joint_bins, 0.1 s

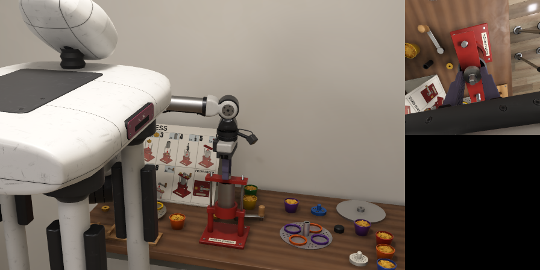R joints -22 106 89 104 74 87 9, 661 -256 231, 0 0 -100, -100 1 0, 29. Torso joints 680. Base. Camera -791 -505 874, 92 21 -33, 23 -97 1

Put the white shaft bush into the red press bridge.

128 128 128 128 128 128 128 92 128 128 128 128
